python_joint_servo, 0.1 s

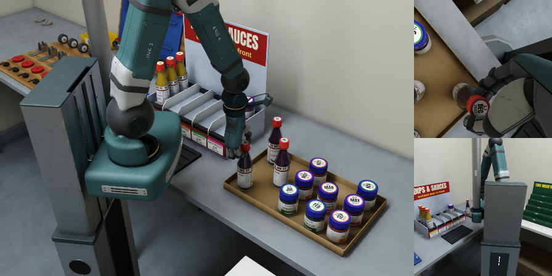R joints -37 12 143 25 152, 322 199 167, 26 54 -80, -35 -72 -60, 31, tips 16 23 124, 24 67 125, 6 69 125. Torso joints 742. Base. Camera 390 -868 963, -14 80 -58, 99 15 -3
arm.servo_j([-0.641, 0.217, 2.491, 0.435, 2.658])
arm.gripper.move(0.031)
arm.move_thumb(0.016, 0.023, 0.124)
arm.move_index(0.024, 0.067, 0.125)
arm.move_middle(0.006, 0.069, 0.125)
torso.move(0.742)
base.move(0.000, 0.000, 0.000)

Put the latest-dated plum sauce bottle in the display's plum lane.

arm.servo_j([-0.626, 0.199, 2.516, 0.429, 2.660])
arm.gripper.move(0.013)
arm.move_thumb(0.016, 0.034, 0.122)
arm.move_index(0.023, 0.062, 0.124)
arm.move_middle(0.006, 0.063, 0.124)
